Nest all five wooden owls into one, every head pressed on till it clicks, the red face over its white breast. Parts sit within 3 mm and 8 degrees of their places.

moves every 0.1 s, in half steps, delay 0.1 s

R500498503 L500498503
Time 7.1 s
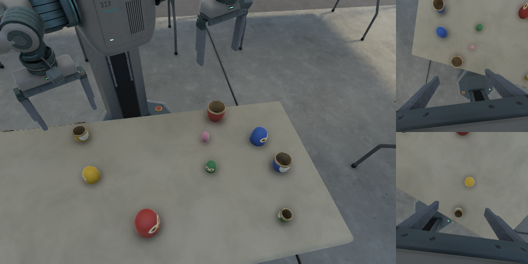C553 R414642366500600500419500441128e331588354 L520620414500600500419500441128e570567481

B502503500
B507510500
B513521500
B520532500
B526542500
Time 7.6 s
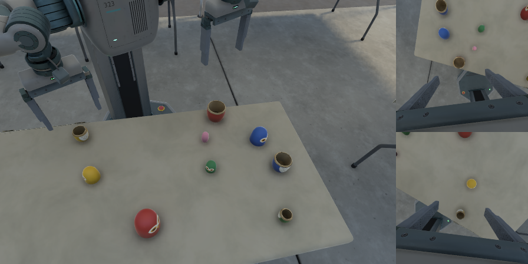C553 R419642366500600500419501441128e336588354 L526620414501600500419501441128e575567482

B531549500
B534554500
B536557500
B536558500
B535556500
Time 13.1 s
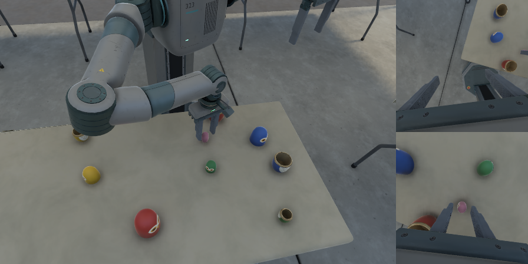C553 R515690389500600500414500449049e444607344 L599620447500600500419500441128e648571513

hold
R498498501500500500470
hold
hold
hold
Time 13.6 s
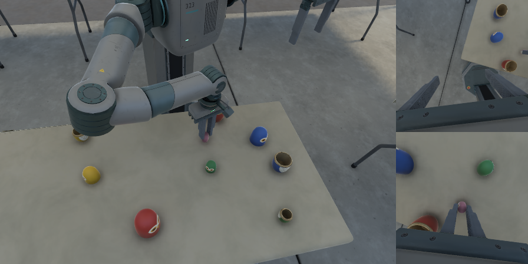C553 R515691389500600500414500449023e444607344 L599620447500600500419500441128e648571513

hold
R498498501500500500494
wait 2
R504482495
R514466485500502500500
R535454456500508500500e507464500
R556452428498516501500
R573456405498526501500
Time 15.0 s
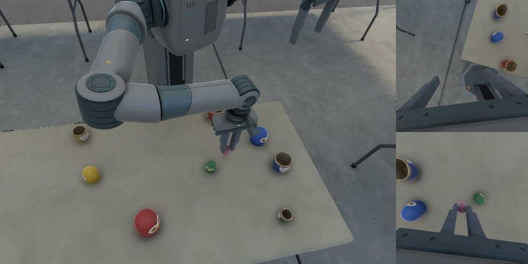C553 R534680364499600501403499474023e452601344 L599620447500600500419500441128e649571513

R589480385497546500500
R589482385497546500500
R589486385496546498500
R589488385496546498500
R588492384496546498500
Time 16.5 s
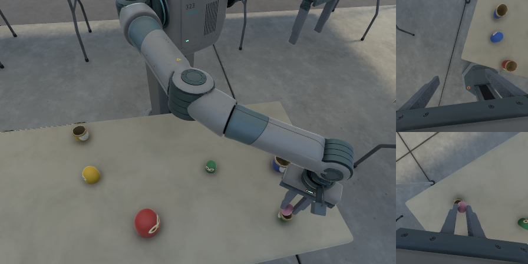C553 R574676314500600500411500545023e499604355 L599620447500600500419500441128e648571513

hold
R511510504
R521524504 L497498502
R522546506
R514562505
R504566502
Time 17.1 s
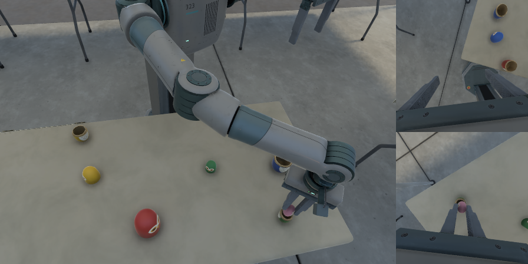C553 R576679314500600500411500545023e503606357 L599620447500600500419500441128e648571513

R498556501
hold
R497516502
hold
R497500502
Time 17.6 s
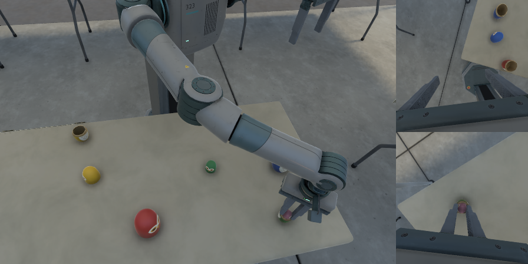C553 R577689314499600500411500545023e504612358 L599620447500600500419500441128e648571513

hold
hold
hold
R497498502
R495498504
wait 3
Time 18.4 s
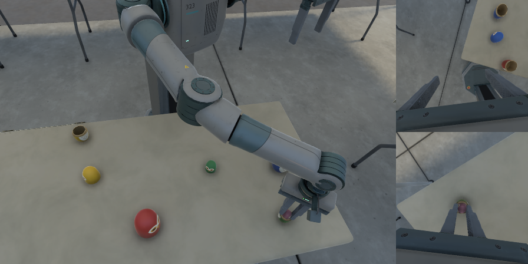C553 R577690315499600500411500545023e504612358 L599620447500600500419500441128e648571513

R496498501502500499518
hold
hold
R497498502500500500500
hold
hold
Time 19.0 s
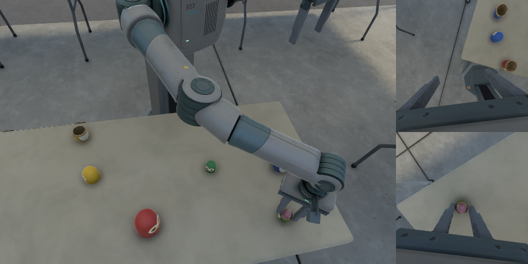C553 R577690314500600500411500545041e504612358 L599620447500600500419500441128e648571513

R494478505
R486460511500500500521
R464448525e443460471 Le502502496
R440450543
R414460562
R398472577
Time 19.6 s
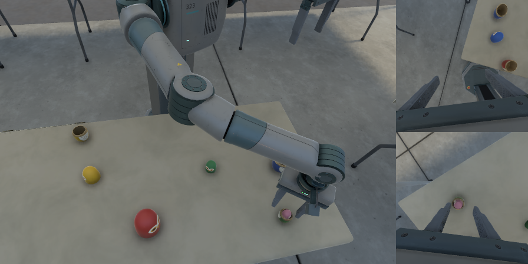C553 R573683317500600500411500545062e496607354 L599620447500600500419500441128e648571513

R387482585
R380490590
R378498594
R378504594e372490483
R378506594
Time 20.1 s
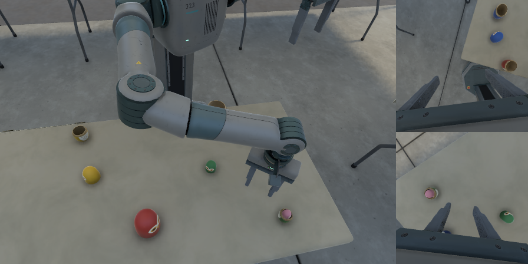C553 R553680333500600499411500545062e469602346 L599620447500600500419500441128e649571513

R377510593
R381514592
R387514585
R402514576
R422512559e436502505
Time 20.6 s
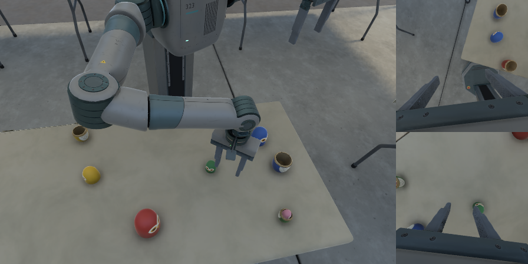C553 R530682350500600499411501545062e446601345 L599620447500600500419500441128e648571513

R447510540
R470504523
R487502512
hold
R498498504500500500500
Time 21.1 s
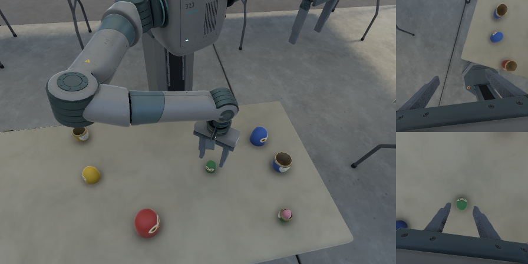C553 R519684358500600500411500545062e437601345 L599620447500600500419500441128e649571513

hold
hold
R501510502
R503524500
R503542500
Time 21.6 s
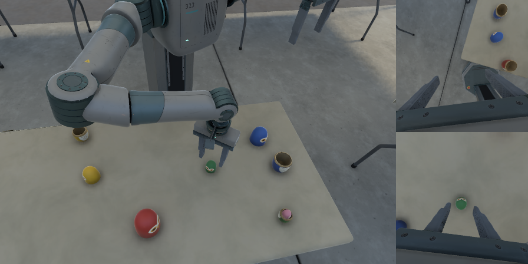C553 R519685358500600500411500546062e437601345 L599620447500600500419500441128e649571513

R503550500
R498548501
R498538501
R498524501
hold
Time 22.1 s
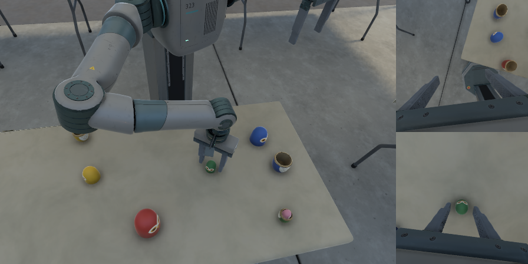C553 R520693358500600500411500545062e438606345 L599620447500600500419500441128e648571513

hold
hold
R498498501500500500463
hold
hold
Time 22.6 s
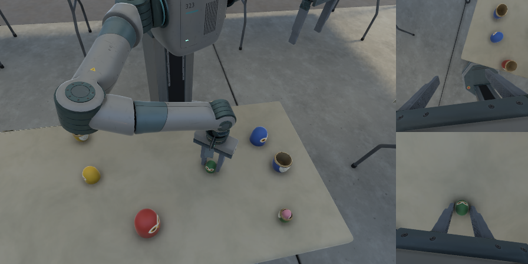C553 R520694358500600500411500545036e438607345 L599620447500600500419500441128e649571513

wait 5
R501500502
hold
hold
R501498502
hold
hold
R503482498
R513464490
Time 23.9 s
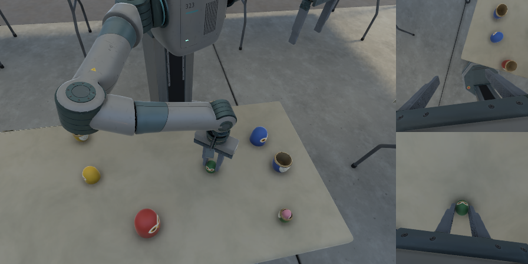C553 R520694358500600500411500546036e439607345 L599620447500600500419500441128e649571513

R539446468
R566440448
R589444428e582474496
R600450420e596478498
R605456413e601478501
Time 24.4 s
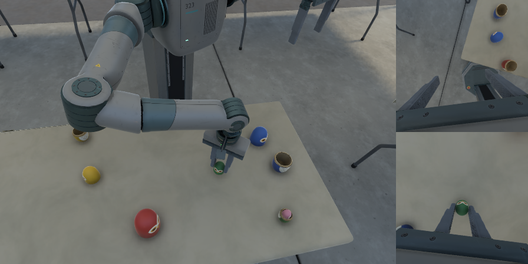C553 R528686351499600501411499545037e445603344 L599620447500600500419500441128e648571513

R607460412
R607466412
R609470413
R608474411 L498498501
R608480411
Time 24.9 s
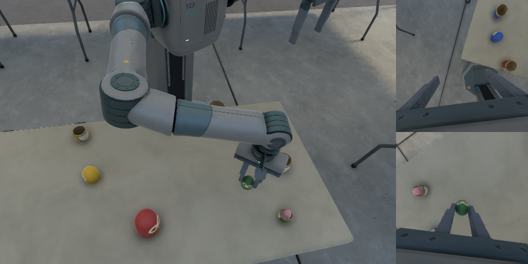C553 R549679334499600501411499545036e466600345 L599620447500600500419500441128e648571513

R605484413
R597490422
R577496437
R557500452
R531502472
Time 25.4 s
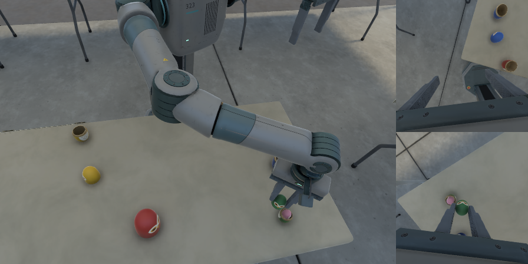C553 R569676318499600502411499545036e492602352 L599620447500600500419500441128e648571513

R514502485
hold
hold
hold
hold
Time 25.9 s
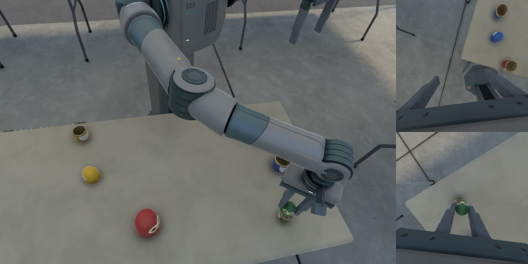C553 R574676314500600500411500545036e499604356 L599620447500600500419500441128e648571513

R510508503
R521518504
R521536504
R515546504
R504544502
R498536501
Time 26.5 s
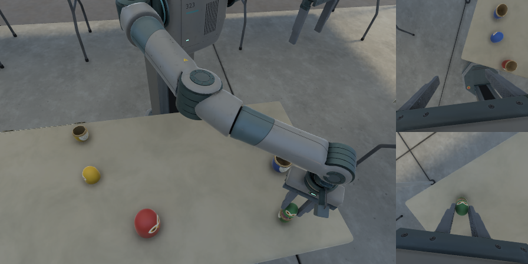C553 R577681314499600500411499545036e504607358 L599620447500600500419500441128e649571513

R497528502
R497524502
R497524502
R497524502
R497530502
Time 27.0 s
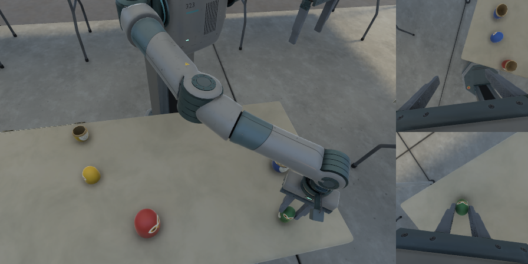C553 R577686314500600500411500546036e504610358 L599620447500600500419500441128e649571513

R497530502
R496530501
hold
hold
hold
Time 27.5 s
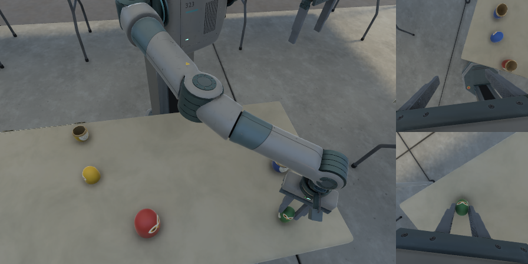C553 R577688314500600500411500546037e505611359 L599620448500600500419500441128e649571513

hold
hold
R494502502
R488484504
R464470512
R434460525
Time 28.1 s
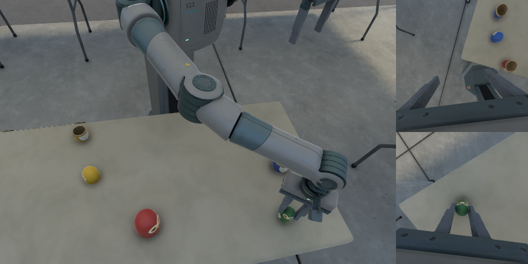C553 R577688314500600500411500545037e504611358 L599620447500600500419500441128e649571513

R404454539
R380462550e351462445
R368470554e345464454
R361476557
R359478559
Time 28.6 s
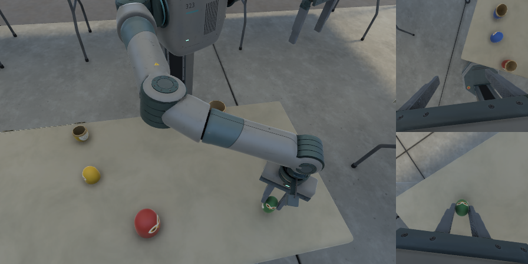C553 R561681321500600499411501545037e480604348 L599620447500600500419500441128e648571513

R355480559
R355480559
R355482559
R356482558
R356484558
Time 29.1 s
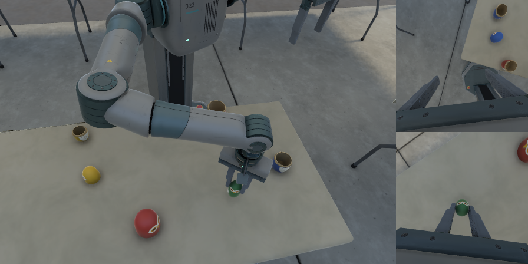C553 R534678332500600499411501545037e449600345 L599620447500600500419500441128e649571513

R356484558e361494522
R357486560e362496529
R357486560e365494537
R357486560
R356488558
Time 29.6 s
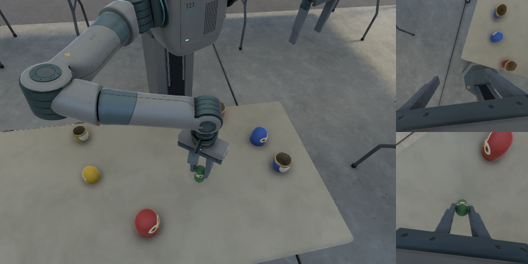C553 R506675343500600499411501545037e421599349 L599620447500600500419500441128e649571513

R356488558
R356488558
R359488559
R359488559
R359490559
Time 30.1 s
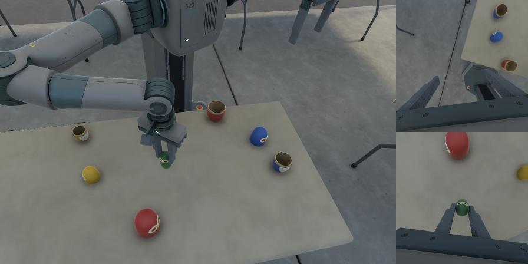C553 R479673353500600500411500545037e394601361 L599620447500600500419500441128e649571513

R357490560
R357492560
R357492560
R359494559e391544645
R359494559e400552653
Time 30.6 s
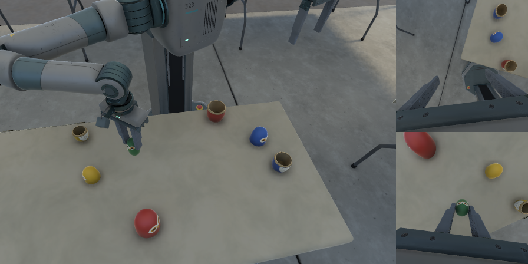C553 R451672364501600500411501545037e368608383 L599620447500600500419500441128e649571513

R360494560e415558659
R362496559
R362498559e434530675
R363500558e443496681
R367500555e455480676
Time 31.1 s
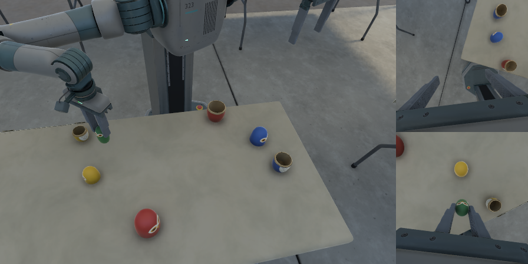C553 R424671375501600500411501545037e350618416 L599620447500600500419500441128e649571513

R382498549e469462656
R406500541e481464624
R436498528e491470582
R463500518
R483498508
